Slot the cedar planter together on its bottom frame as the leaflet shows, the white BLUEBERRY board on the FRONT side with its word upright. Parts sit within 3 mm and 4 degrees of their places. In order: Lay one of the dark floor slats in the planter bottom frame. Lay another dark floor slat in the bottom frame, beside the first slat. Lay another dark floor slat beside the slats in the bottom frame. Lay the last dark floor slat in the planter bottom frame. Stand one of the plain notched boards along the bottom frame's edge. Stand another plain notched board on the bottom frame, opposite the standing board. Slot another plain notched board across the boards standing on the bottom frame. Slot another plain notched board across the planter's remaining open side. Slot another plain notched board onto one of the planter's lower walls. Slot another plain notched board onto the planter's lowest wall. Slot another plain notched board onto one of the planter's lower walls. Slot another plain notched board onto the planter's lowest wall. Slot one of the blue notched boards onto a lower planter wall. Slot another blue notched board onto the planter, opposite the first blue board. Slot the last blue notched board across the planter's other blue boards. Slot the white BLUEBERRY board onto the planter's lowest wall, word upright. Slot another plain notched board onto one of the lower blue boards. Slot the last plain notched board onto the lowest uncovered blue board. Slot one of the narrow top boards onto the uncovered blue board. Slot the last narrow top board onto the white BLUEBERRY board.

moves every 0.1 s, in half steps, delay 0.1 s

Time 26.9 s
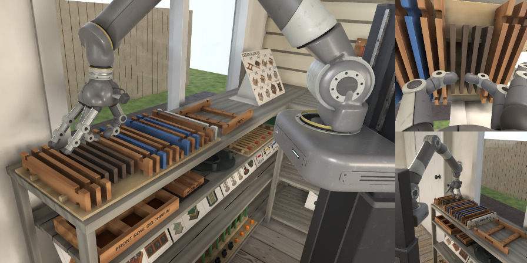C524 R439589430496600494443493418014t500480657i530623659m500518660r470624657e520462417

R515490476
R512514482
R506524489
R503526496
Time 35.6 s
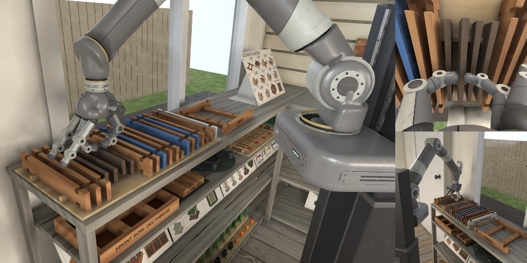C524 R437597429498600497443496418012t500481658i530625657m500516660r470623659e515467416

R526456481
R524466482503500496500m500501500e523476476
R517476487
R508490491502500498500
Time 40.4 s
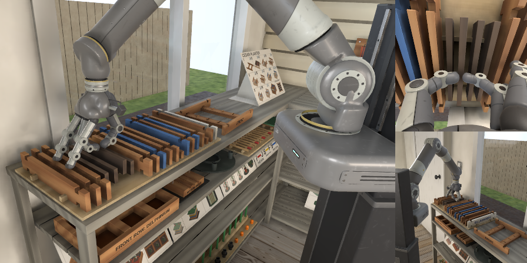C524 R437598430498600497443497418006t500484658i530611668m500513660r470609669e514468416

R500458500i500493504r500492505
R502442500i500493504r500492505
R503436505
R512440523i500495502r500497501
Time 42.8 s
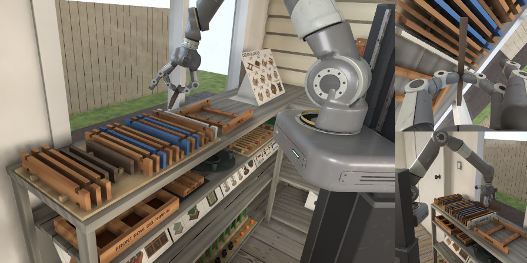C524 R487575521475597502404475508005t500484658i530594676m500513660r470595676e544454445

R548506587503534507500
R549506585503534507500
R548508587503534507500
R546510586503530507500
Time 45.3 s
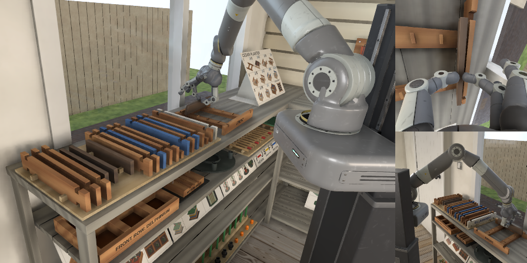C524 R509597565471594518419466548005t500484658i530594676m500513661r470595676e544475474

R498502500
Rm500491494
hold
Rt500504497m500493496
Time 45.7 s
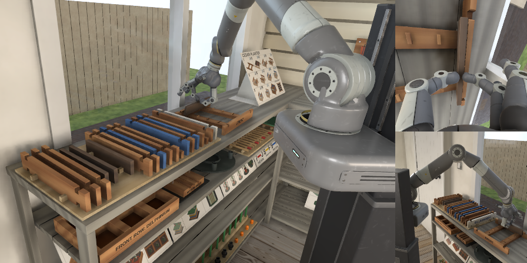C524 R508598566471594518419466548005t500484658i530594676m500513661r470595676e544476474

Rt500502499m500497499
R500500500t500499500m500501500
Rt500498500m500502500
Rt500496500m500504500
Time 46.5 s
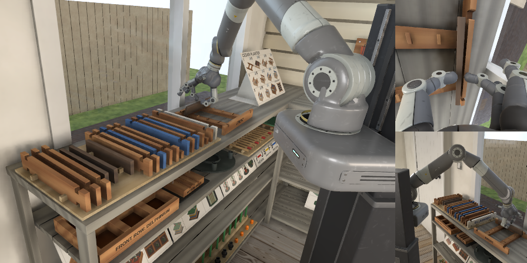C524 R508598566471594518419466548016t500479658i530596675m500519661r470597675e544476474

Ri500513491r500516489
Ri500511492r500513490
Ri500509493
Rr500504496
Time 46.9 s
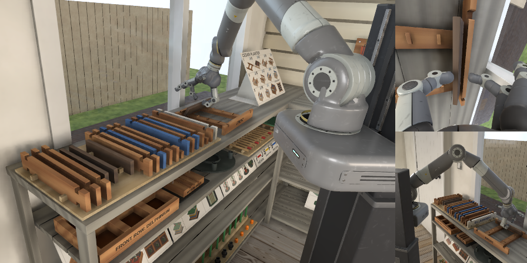C524 R508598566471594518419466548029t500472658i530618662m500525660r470620661e544476474

R500500500r500502498
Ri500503497
R500502500
R498502500
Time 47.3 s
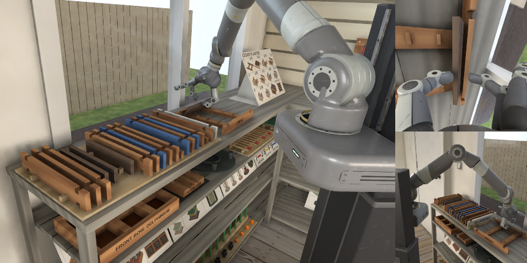C524 R508598566471594518419466548030t500472658i530621660m500525660r470624657e544476474

hold
R500502500
R504506499i500504496
R507508497
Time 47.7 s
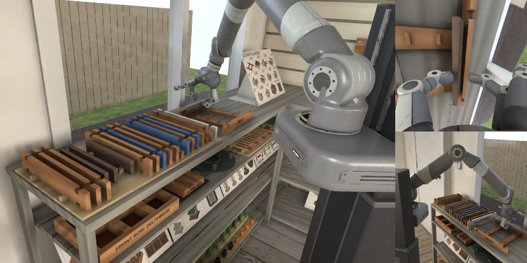C524 R508599566471594518419466548030t500472658i530622660m500525660r470624657e544476474

R507512495
R507512495t500501500
R505514497
R504514499
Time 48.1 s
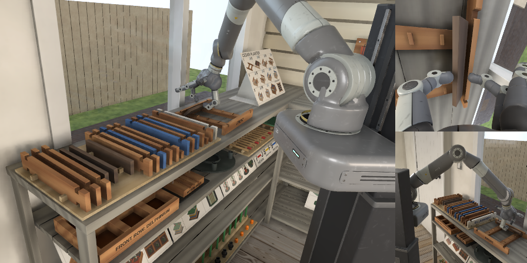C524 R510601565471594518419466548030t500472658i530622660m500525660r470624657e545476475

R502514498
R502514498
R505510497
R507506495
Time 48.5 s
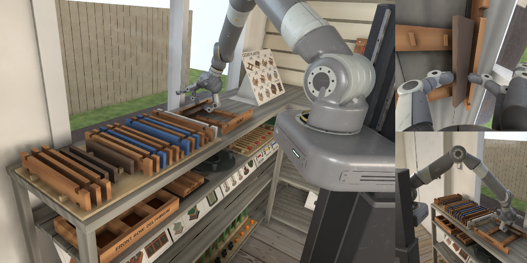C524 R511604564471594518419466548030t500472658i530622660m500525660r470624657e545477476

R507496493
R507484493
R505460497t500501500
R502440500
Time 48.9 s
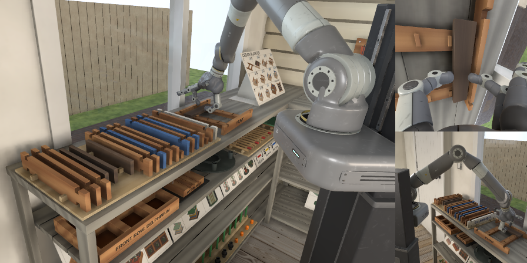C524 R512604563471594518419466548029t500472658i530622660m500525660r470624657e546476475

R500436500498500500500
R500442500
R500456500
R502470500
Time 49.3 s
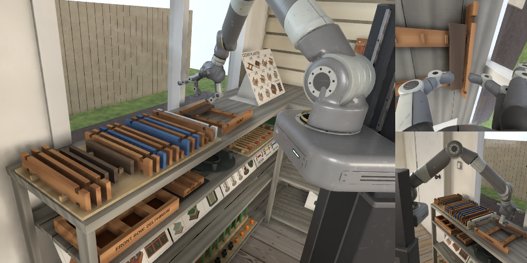C524 R512590563471594518420466548028t500473658i530622660m500525660r470624657e547469470

R500484500
hold
hold
hold
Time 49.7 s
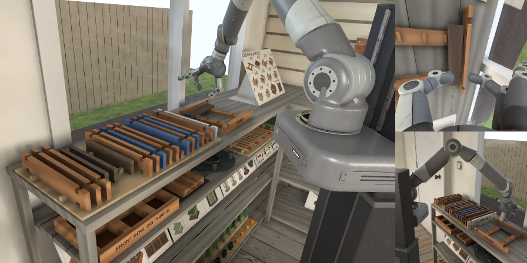C524 R512586563471594518419466548028t500473658i530622660m500525660r470624657e547468469

hold
R488498477t500505500i500503497m500495500
R477498453500498500500
R463496428500490498500m500495500
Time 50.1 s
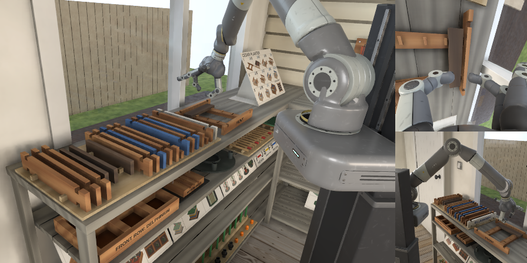C524 R511586560471594517419466548025t500475658i530621660m500523660r470624657e547467468

R457496414498484498500t500503500m500495500
R453496407497476495500t500503500m500496500
R453496407497470493500t500503500e486478457
R451498405497468493500t500500499m500498499
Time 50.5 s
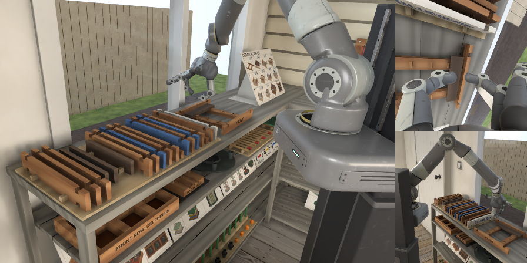C524 R501585541471595512412468536015t500479658i530621660m500517660r470624657e546460459

R451498405497466493500t500502498i500502498m500495498r500497503
R453496407497466493500t500500499i500504497m500499500r500501500
R453496407498466491500t500502499i500502498m500496498r500497502
R451498407498466491500t500501501i500505496m500502501r500501499
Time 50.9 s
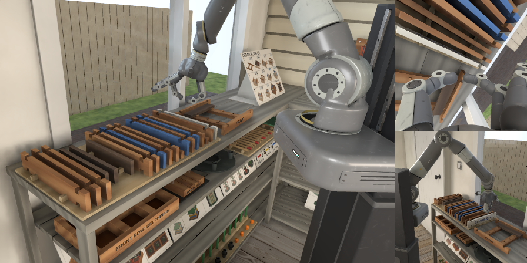C524 R490585520473596504405473513011t500480657i530622660m500514659r470624658e544456450

R451498407497466493500r500502498
R451498407499466494500r500503497
R451498405499466494500r500505496
R451498405502466492500
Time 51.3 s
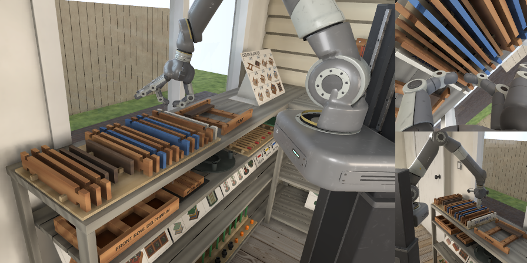C524 R479584498478598497403478487011t500481658i530624658m500516660r470621660e541453442

R451498407502466492500
R451498407501466494500
R451498405501466494500r500502498
R451498405501468494500
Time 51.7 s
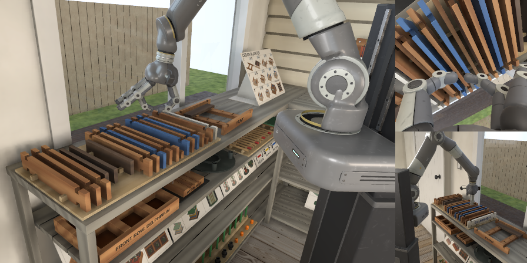C524 R468584477485599494409484461012t500481658i530623658m500516660r470624658e538453434

R451498405503468494500
R451500405503466494500
R451500405503466494500
R451500405503466494500r500503497e471512460
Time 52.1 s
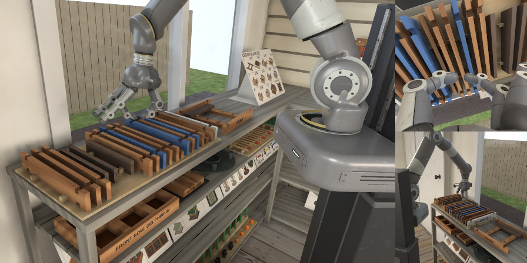C524 R458584456491599493422489439012t500481658i530623658m500516660r470623659e534453426

R451502405505468495500
R451504405505472497500
R453504407502476498500
R459506417500484498500
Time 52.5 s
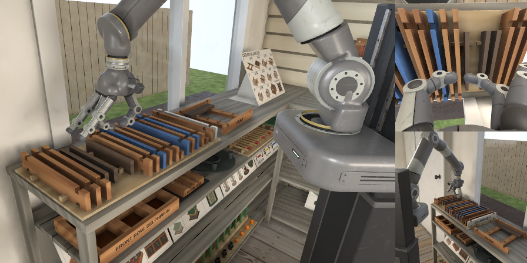C524 R447584435496600495438494422012t500481658i530623658m500516660r470622659e527456418

R463508428500492500500
R474512446
R481514464500500500500
R491520482
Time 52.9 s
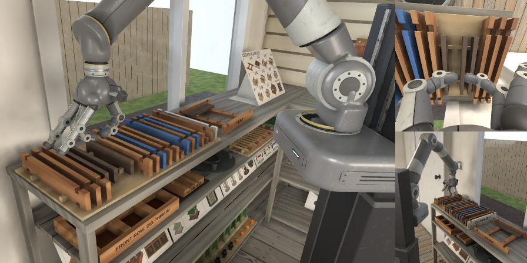C524 R440587421497600496443495418012t500481658i530623658m500516660r470622659e522460412

R497522495
R500514500
hold
hold
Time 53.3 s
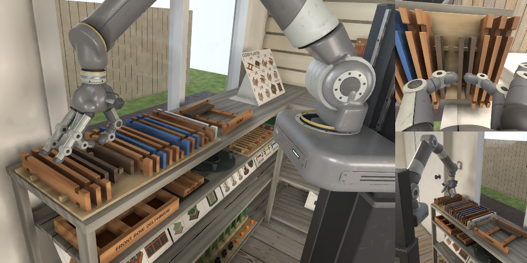C524 R439590419497600496442495418012t500481658i530623658m500516660r470622659e519462411

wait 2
R486514510
R474530517500498500500
R472540519
R479540514
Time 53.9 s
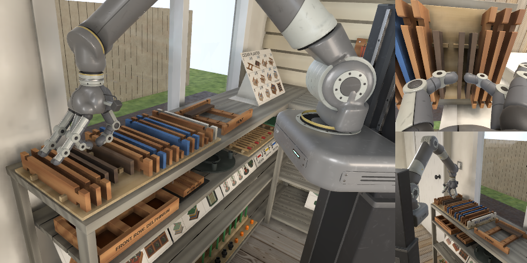C524 R436593421497600496443495418012t500481658i530623658m500516660r470622659e516465412

R490532508
R497524504
R498512502
R500504500
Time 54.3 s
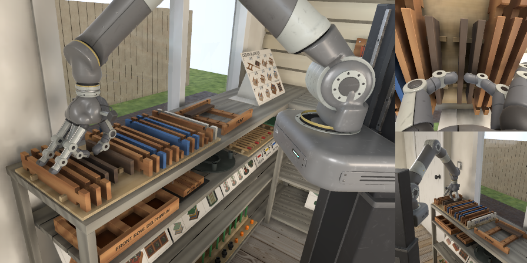C524 R433601423498600495443495418012t500481658i530623658m500516660r470622659e512471414

Rr500502498
hold
Rt500504500m500496500r500503497
Rt500505500r500503497
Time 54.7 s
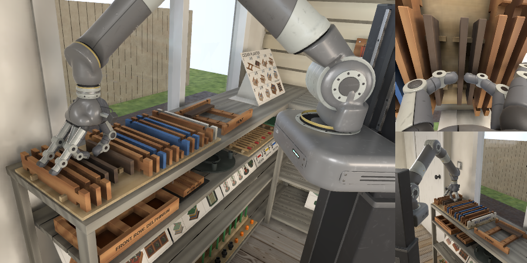C524 R433601423497600495443495418012t500481658i530623658m500516660r470622659e511471414

Rt500505500m500495500
Rt500504500m500495500
Rt500500499i500501499m500498499r500502498
Rt500502498i500499501m500494496r500500499
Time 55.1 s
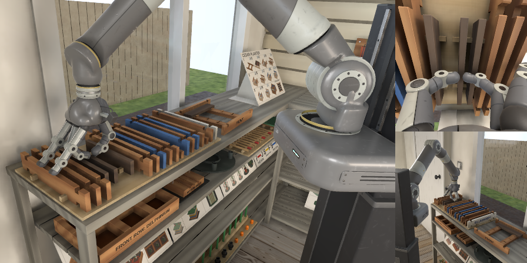C524 R433601423497600495443495418005t500485659i530623658m500513661r470622660e512471414

Rt500504497i500495504m500491494r500496503
Rt500505496i500491507m500490494r500493506
Rt500506496i500491507r500491507
Ri500492506r500492506
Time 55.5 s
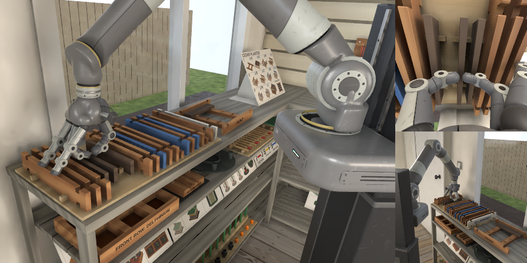C524 R433601423496600495443494418005t500484658i530618662m500513660r470618663e512471414

R502504502502500498500t500506497i500492506r500492506
Rr500492506
Ri500492506m500489494r500492506
R502502502
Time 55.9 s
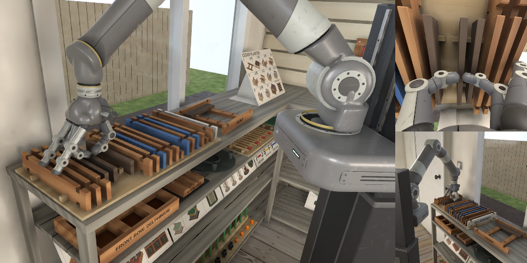C524 R433600423496600494443493418005t500484658i530616665m500513660r470615665e512470414

R502484502
R502460502
R500436500
R502424500
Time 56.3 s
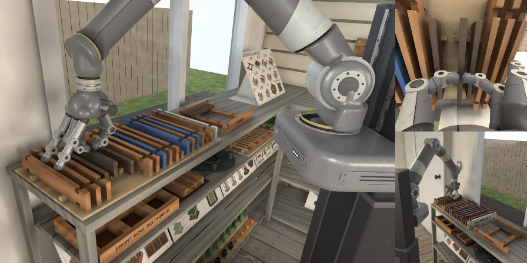C524 R433594423496600495443494418005t500484658i530609669m500513660r470609670e514468414

R510432514
R521444530
R538458556498504500500
R550468577498510500500
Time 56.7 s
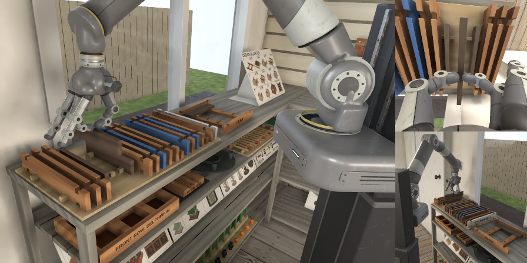C524 R436580428496600496443494418005t500484658i530609670m500513660r470609670e521461414

R559478587498518502500
R558486589495524503500
R560492589495530503500
R562496591495534503500e531482520
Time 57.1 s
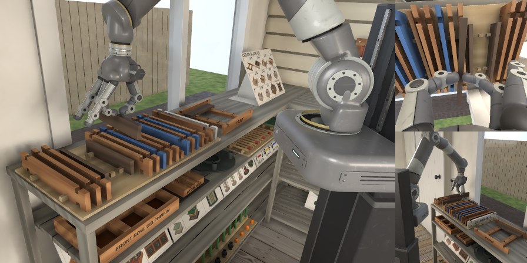C524 R449576447493600494431491428005t500484658i530609670m500512660r470609670e530454421

R562498589495534503500e529486520
R560498589497534504500
R560500589497536504500
R560502589497536506500
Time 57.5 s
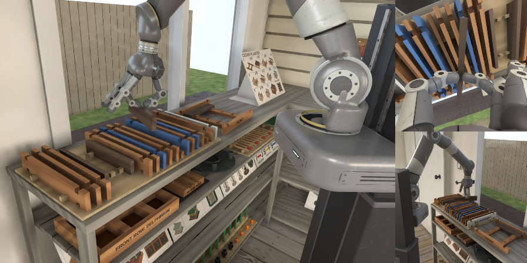C524 R463576467488599493415486449005t500484658i530609670m500512660r470609670e537451426

R562504589497534506500
R562504589499534506500
R560504589498536508500
R560506589499536506500
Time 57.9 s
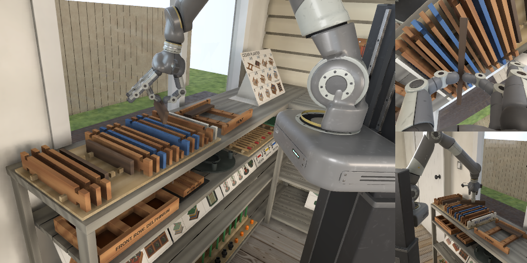C524 R476577487482598495405481474005t500484658i530609670m500512660r470609670e543449433

R561508587499534506500
R561508587501534506500
R562508589501536506500
R561508587500536508500
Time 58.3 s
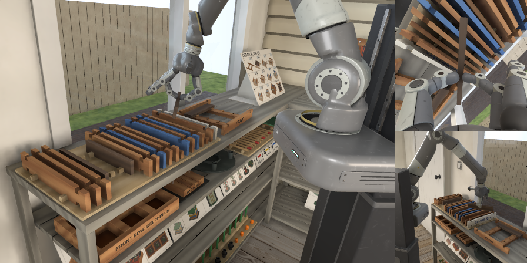C524 R490578507476597500403476501005t500484658i530609670m500512660r470609670e547450440

R561510587503536507500
R561510587503536507500
R559510587503534507500
R559514587503534507500
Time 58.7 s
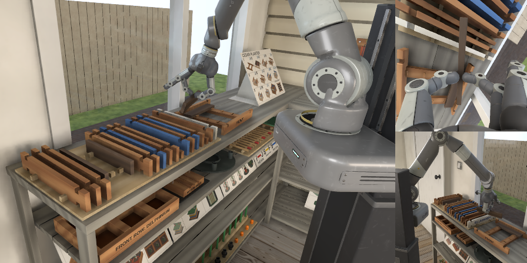C524 R503581527472596508408471528005t500484658i530609670m500512660r470609670e549452448

R559514587503532507500
R559516585503526505500
R554516578504516503500
R546516568504510503500
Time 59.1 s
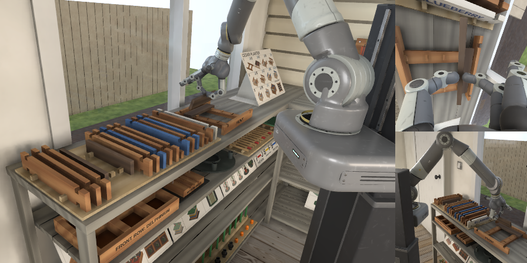C524 R516584546471594516418467546005t500484658i530609670m500512660r470609670e551457457

R533516551e501524535
R524518535
R511522516
R505522505
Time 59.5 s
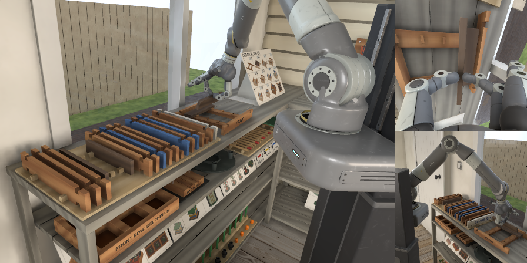C524 R523588557470594517420466548005t500484658i530609670m500512660r470609670e552463466

R500514498
hold
hold
hold
hold
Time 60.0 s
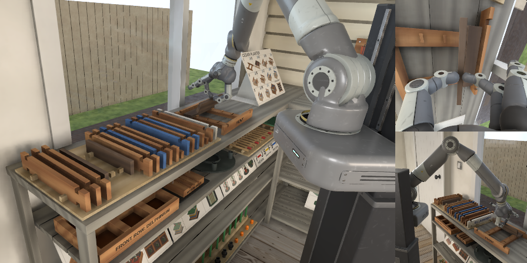C524 R523591557470594518420465548005t500484658i530609670m500512660r470609670e552464468

R495514503
R493528507
R490528508
R488520508
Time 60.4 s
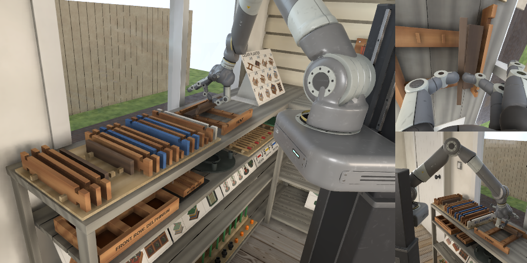C524 R522595558470594517419466548005t500484658i530609670m500512660r470609670e551466469

R489514506
R489512504
R493508503
hold
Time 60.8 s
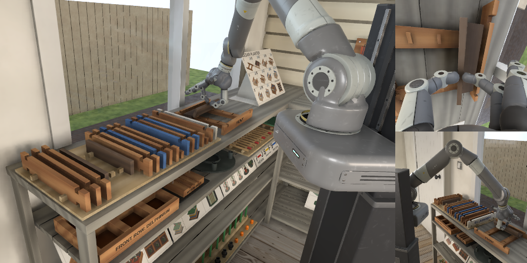C524 R520598559470594518420466548005t500484658i530609670m500513660r470609670e549469472

hold
Rt500503498m500495497
R500502500t500500499m500499500
R500504502t500498500m500502500
Rt500497500m500503500
R498502500t500496500m500505500
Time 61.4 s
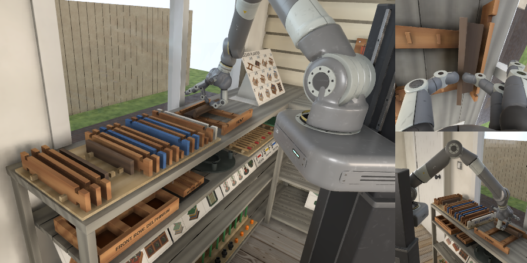C524 R520598559470594518420465548006t500483658i530609670m500513660r470609670e549470472

R498502500t500492500i500504497m500509500r500505497
Rt500491500i500509493m500510500r500507495
R500504500i500512490
R504506499i500510492m500504500r500506496
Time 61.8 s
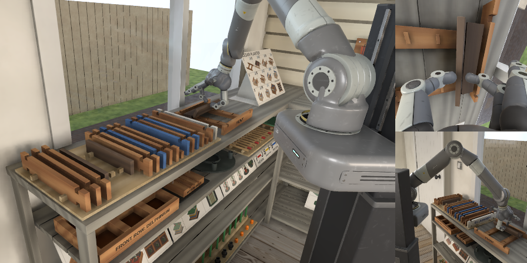C524 R519599559470594518420465548021t500477658i530612668m500521660r470611668e549470472

R507510495i500508493r500506495
R507510495i500505496
R507512495i500503497r500505496
R505512495r500505496
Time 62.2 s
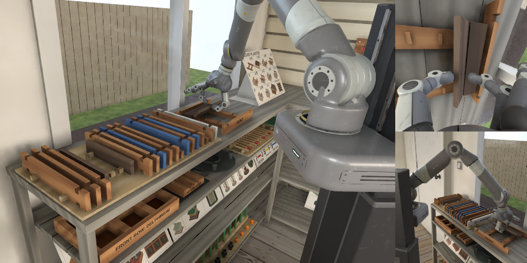C524 R520601559470594518420465548029t500473658i530623658m500525660r470616665e550470473

R505514497i500501499r500505496
R502514498r500505495
R502514498r500505496
R505510497t500501500
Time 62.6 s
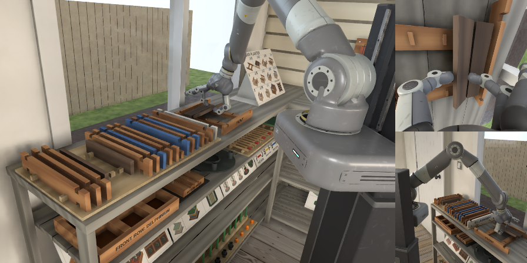C524 R522604558470594518420466548029t500472658i530625657m500525660r470621661e550471474

R507504495
R507494495r500504496
R507484495
R505462497t500501500
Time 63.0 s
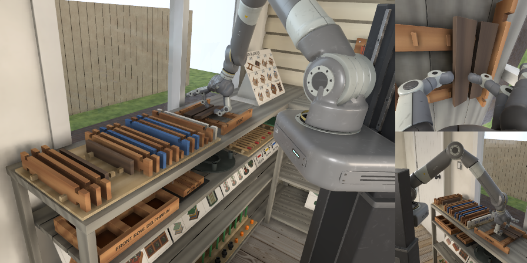C524 R523605557470594518420465548029t500472658i530625657m500525660r470622659e551471474

R502442498r500504496
R500436500
R500442500
R500454502
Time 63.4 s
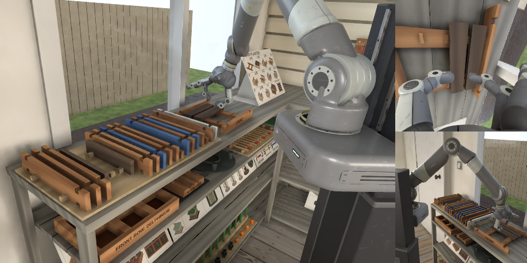C524 R524594557470594518420465548028t500473658i530625657m500525660r470621660e552465469

R500468500
R502486500
hold
hold
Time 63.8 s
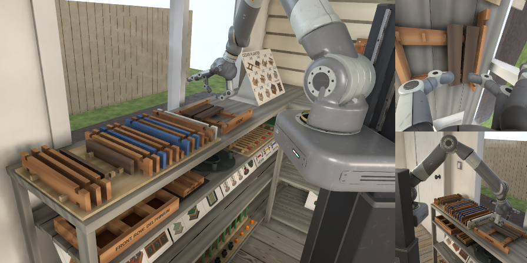C524 R524586557470594518420465548028t500473658i530625657m500525660r470621660e553462466

hold
hold
R484498479500502500500t500505500m500495500r500503497
R468498457500506500500
